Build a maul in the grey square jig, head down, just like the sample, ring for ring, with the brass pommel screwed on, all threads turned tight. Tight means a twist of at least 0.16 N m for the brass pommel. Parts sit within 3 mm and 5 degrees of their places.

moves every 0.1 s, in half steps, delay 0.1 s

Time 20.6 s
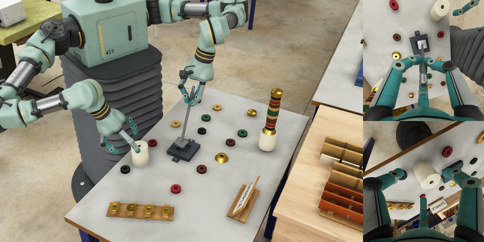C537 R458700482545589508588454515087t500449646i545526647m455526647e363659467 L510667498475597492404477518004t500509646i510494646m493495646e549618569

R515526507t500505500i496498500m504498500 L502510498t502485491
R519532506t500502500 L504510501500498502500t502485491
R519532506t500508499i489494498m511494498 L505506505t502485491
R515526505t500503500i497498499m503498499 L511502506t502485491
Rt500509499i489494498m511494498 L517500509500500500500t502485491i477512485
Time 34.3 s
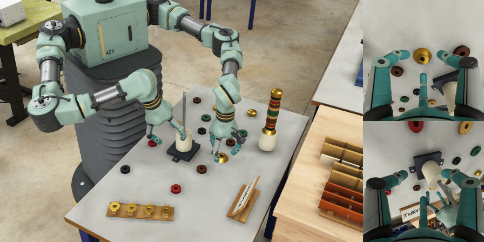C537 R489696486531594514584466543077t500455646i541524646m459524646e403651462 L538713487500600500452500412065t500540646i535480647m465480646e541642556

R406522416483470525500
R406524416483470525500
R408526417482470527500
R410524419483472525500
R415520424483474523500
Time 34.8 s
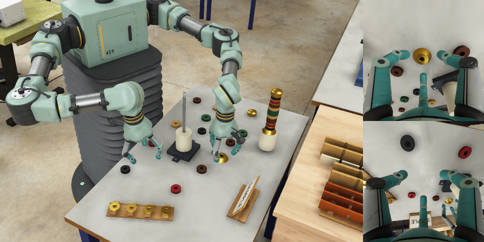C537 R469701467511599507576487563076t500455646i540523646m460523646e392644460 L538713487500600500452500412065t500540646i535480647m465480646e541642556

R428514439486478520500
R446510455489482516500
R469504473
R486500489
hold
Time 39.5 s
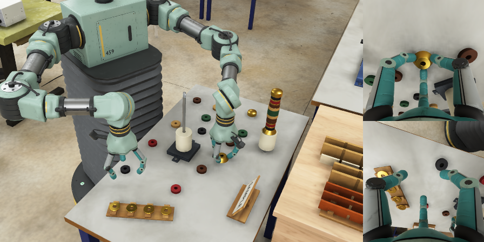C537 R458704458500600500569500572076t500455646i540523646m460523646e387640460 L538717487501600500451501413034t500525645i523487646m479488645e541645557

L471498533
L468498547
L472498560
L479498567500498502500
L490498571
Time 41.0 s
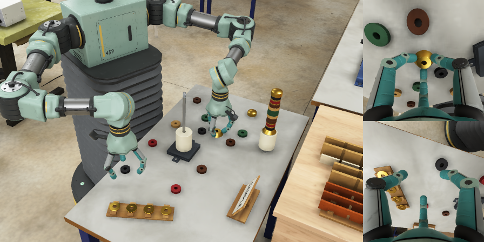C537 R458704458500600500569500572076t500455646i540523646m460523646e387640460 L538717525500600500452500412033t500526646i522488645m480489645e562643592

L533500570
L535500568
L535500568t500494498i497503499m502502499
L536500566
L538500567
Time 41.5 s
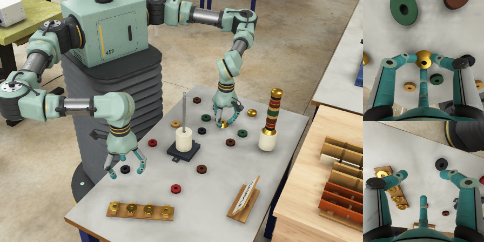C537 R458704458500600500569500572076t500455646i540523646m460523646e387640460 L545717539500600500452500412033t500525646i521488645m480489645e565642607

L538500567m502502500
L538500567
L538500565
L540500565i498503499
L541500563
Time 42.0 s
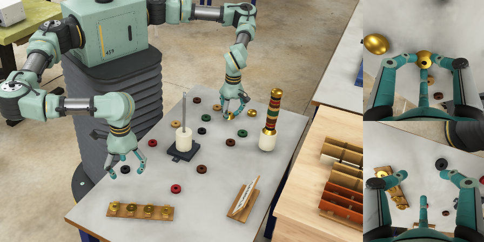C537 R458704458500600500569500572076t500455646i540523646m460523646e387640460 L553717552500600500452500412032t500525646i521489645m479490645e566641621

L540500565
L541500563
L543500563
L543500563500500498500
L543500563m502502499
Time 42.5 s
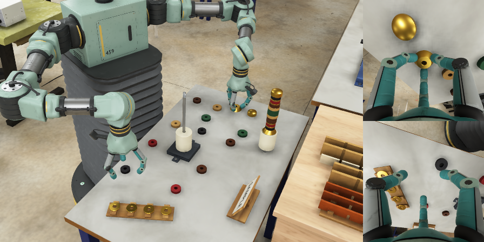C537 R458704458500600500569500572076t500455646i540523646m460523646e387640460 L562717566500600500452500412032t500525646i521490645m479490645e565640635

L543500563
L541500561
L537500552
L530500543
L519500528
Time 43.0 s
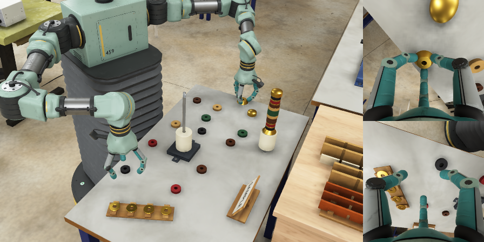C537 R458704458500600500569500572076t500455646i540523646m460523646e387640460 L570717578500600500452500412032t500525646i521490645m479490645e562640646

L511500514
L503500505
hold
hold
L498498502i498501500m503503499
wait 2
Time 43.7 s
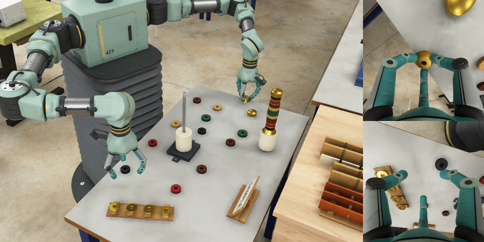C537 R458704458500600500569500572076t500455646i540523646m460523646e388640460 L572717581500600500452500412032t500525646i521490646m479490645e562640648

L500498500
hold
L500500500498500502500t500498500i499500500m501501500
L502502500495500503500t500501500i501500500m500499500
L502504502489500506500t500502500i502499500m499499500
L503506505482500509500t500503500i503499500m497499500
L503506507475500513500t500504500i504498500m496498500
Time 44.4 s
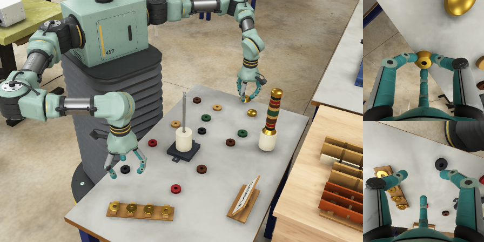C537 R458704458500600500569500572076t500455646i540523646m460523646e388640460 L572717581498600496452496412035t500526646i523489646m478489645e561640651

L504506509470502517500t500510500i509494500m491494500
L504506509468500516500t500511500i511492501m490493501
L504506509468500516500t500507500i512490502m493494501
L505504507471500515500i505495501m497497501
L503502507475500513500i500499500
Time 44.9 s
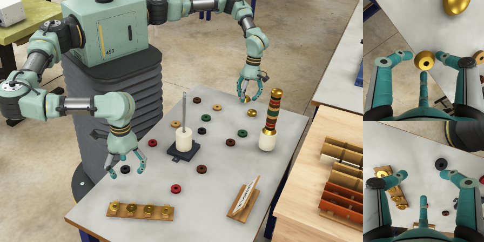C537 R458704458500600500569500572076t500455646i540523646m460523646e388640460 L573719582487596476454472416059t500538646i534481646m468482646e557641660

L501500504484500509500i498501500
L500498502491500504500
hold
hold
hold
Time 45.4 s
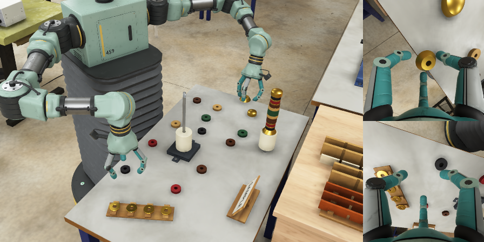C537 R458704458500600500569500572076t500455646i540523646m460523646e388640460 L573719582482593467455462419059t500538646i532481646m468481647e556641662

hold
hold
L496496499
hold
L496496497
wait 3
L496496501t500495500i496502500m504502500
L496496501500502498500t500490500
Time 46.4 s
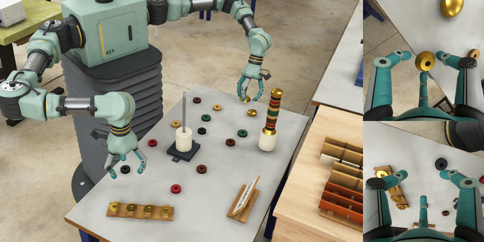C537 R458704458500600500569500572076t500455646i540523646m460523646e388640460 L573719582482593467455462419058t500537646i532482646m468482647e556641662

Li496502500m504502500
L496498499500500500500t500496500i496502500m504503500
Lt500503500i496502500m504503500
Li496502500m504502500
Lt500497499i498501499m503501499
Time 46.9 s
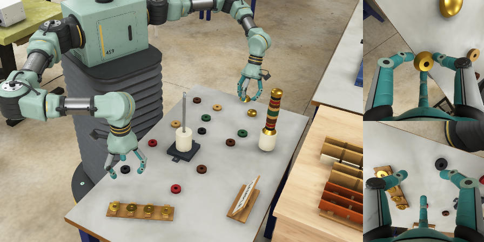C537 R458704458500600500569500572076t500455646i540523646m460523646e388640460 L573719582482593467455462419045t500532646i526485646m474485647e556641662

Lt500491499i495503498m506503498
Lt500489498i493505497m508505497
Li493505497
L498496502t500492498i492505497m508506497
hold
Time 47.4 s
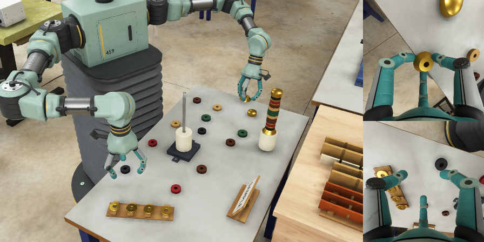C537 R458704458500600500569500572076t500455646i540523646m460523646e388640460 L573719582482593467455462419040t500528646i524486645m476486646e556641662

Lm508505497
L498494500
L495482495
L492466488
L482452476t500492498i493505498
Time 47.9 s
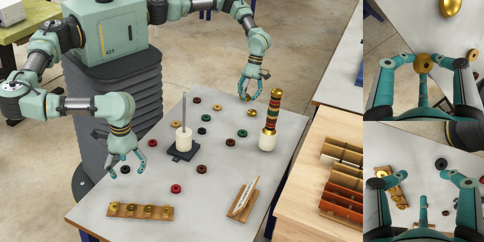C537 R458704458500600500569500572076t500455646i540523646m460523646e388640460 L572718581482593467455462419031t500523645i519487644m481487645e556641662

L471442462t500497499i498503500m502504499
L454432444t500507502i506497503m493497503
L441422427
L440428431t500507502i507497503
L460454455i503499501
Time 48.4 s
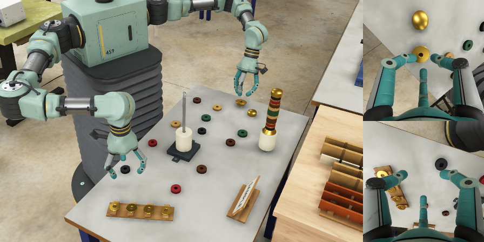C537 R458704458500600500569500572076t500455646i540523646m460523646e388640460 L563704570482593467455462419038t500527646i523486646m477486646e558639657

L481478482
hold
hold
L500500502502476502500t500501500i501499500m498499500
L500504502506452503500t500510500i509495500m491495500
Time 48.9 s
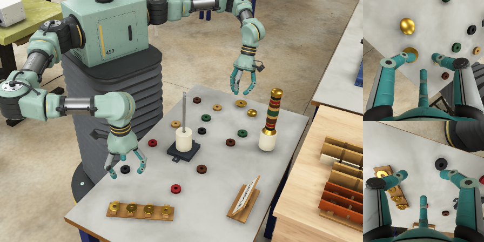C537 R458704458500600500569500572076t500455646i540523646m460523646e388640460 L561701567482593467457462418040t500528647i524486647m476486647e559639656

L500506502507432505500t500512500i511494500m489494500
L500506502507426505500
L502506502505422505500t500505500
L502508502507422505500
L502508502507420505500
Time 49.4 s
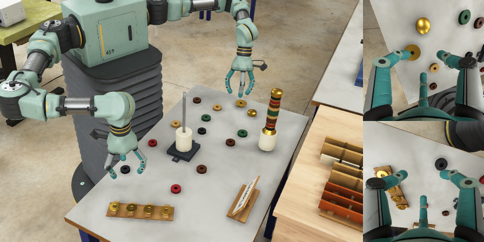C537 R458704458500600500569500572076t500455646i540523646m460523646e388640460 L562704568497594466507466406064t500540647i535480647m465480647e558639657

L500508500507422505500
L500508500507422505500
L500508500507422507500
L500506500507420507500
L502506500507420505500e516500462
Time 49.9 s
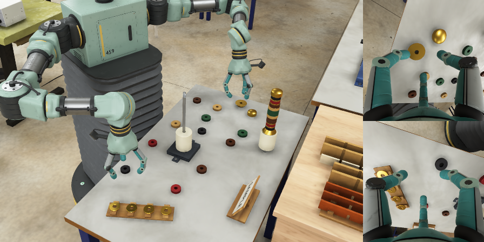C537 R458704458500600500569500572076t500455646i540523646m460523646e388640460 L563706568510596473559473424065t500540647i535480647m465480647e560641653

L500508500507420505500
L502508498507422505500
L502508498507422505500
L502508498507422505500
L502508500507420505500
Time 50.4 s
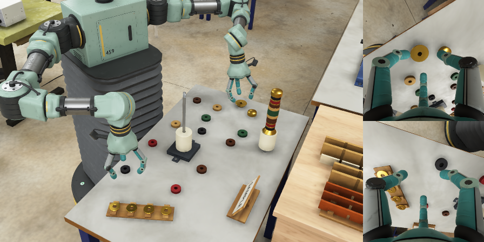C537 R458704458500600500569500572076t500455646i540523646m460523646e388640460 L565708568518598487593479469065t500540647i535480647m465480647e562642645

L502508500507420507500
L502508500507422507500
L502508500507424505500
L502510500507438505500
L502514500506454503500
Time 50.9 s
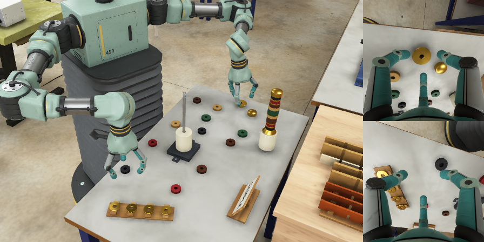C537 R458704458500600500569500572076t500455646i540523646m460523646e387640460 L565711568516599502596484523065t500540647i535480647m465480647e564644636

L500510500504474503500
hold
L498498502500496500500
hold
hold
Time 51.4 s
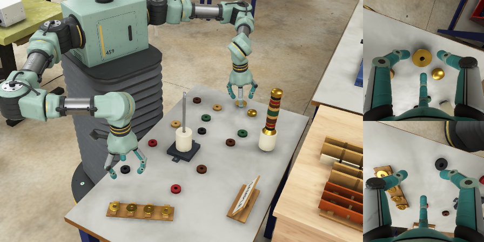C537 R458704458500600500569500572076t500455646i540523646m460523646e387640460 L565712568514599505593485534065t500540647i535480647m465480647e565645635

L498504502t500499500i499500500m501500500
L495512503t500496499i495503499m505503499
L495520503t500498500i498501500m502501500
L497524504t500496499i496503499m504503499
L500518502t500501500i501500500m499500500
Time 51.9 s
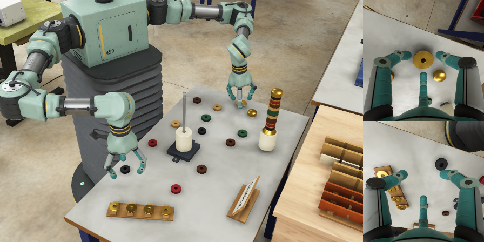C537 R458704458500600500569500572076t500455646i540523646m460523646e387640460 L565715569515599505593484533059t500537646i532482646m468481646e564647635

Lt500501500
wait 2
Lt500496500i497501500m503501500
L500498502t500489500i490505500m510505500
Lt500489500
Lt500489500i490505500m510506500
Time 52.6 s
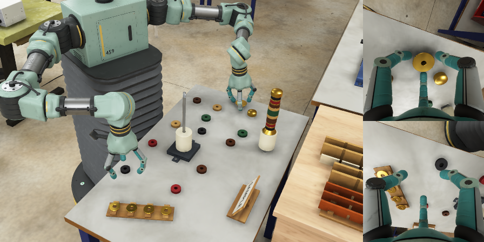C537 R458704458500600500569500572076t500455646i540523646m460523646e387640460 L565717569515599505593484533048t500532646i528484646m472484646e564648635

Lt500499500i496502500m504503500
Lt500497498i496502498m504503498
Lt500494497i492505496m508505496
Lt500490496i490506495m511506495
Lt500491497
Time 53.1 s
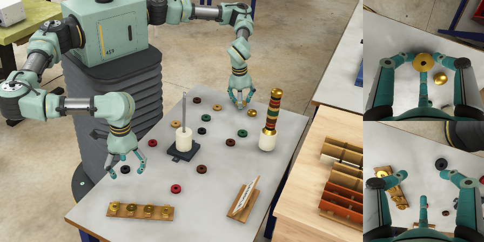C537 R458704458500600500569500572076t500455646i540523646m460523646e387640460 L566717569515599505593484533042t500530646i524486646m475486646e564648635

hold
hold
hold
L498494502
hold
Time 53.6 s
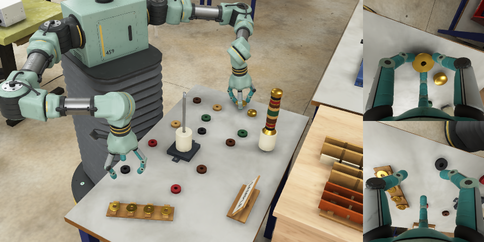C537 R458704458500600500569500572076t500455646i540523646m460523646e387640460 L566717569515599505593484533041t500529646i524486646m476486646e564648635

L498492502
Lt500494498i492505497m508505497
L500492500t500496499i494503498m506504498
Li494502499m506503498
L500492500t500497500i494501499m507503498
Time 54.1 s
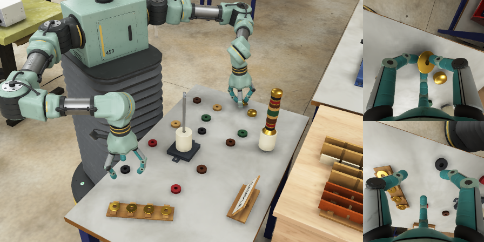C537 R458704458500600500569500572076t500455646i540523646m460523646e387640460 L566716569515599505593484533025t500521644i518491643m482490644e564647635

L498494502t500497500i494501499m507502498
L498492502i493502498
L498492502t500496499i494504498m506503498
L500492502
L500492500t500496499
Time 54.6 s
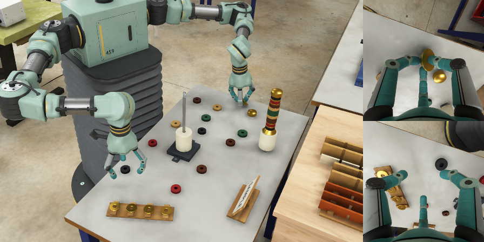C537 R458704458500600500569500572076t500455646i540523646m460523646e387640460 L566715569515599505593484533018t500519644i513492643m486492643e564647635

L498490500t500495499i497502499
L498488500m503503499
L498488502i496503499m504503499
L498488502t500495498i495504498
Lt500494498m505504498
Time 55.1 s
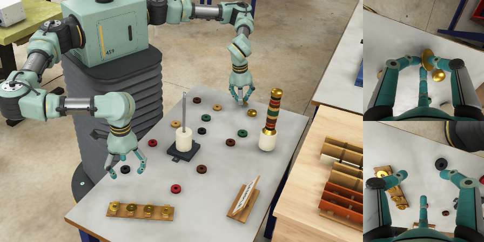C537 R458704458500600500569500572076t500455646i540523646m460523646e387640460 L566713569515599505593485533017t500518645i513492644m487492644e564646635

hold
hold
hold
hold
L500494502497500506500
L502494502495500515500
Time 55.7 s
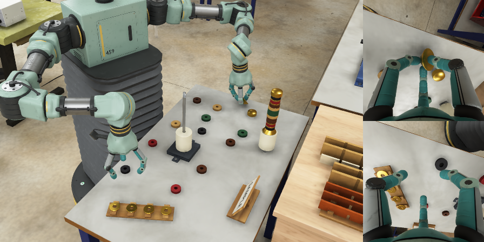C537 R458704458500600500569500572076t500455646i540523646m460523646e387640460 L566713569514599505593485533017t500518645i513492644m487492644e564646635

L504490503491500527500
L504490503487500536500
L502490500484500542500
L498492500483500544500
L495494495483500544500
